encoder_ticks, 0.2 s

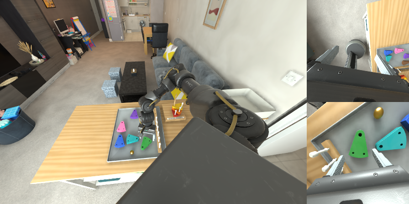R joints 78 43 -119 114 -52 -14 31, 376 -263 64, -9 14 -99, 83 56 0, 84. L joints 137 40 -125 120 -71 29 -170, 450 299 429, 0 0 -100, 44 -90 0, 110. Torso joints 916. Base. Head -45 45. Camera 108 -57 754, 50 -50 -71, -71 -71 0
2939,2537,690,3340,1452,1892,2400,84,3610,2502,631,3410,1237,2382,116,110,916,0,0,2048,1536,2559

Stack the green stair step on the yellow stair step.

2911,2529,688,3310,1471,1884,2378,84,3609,2501,631,3409,1237,2383,116,110,916,0,0,2048,1537,2559
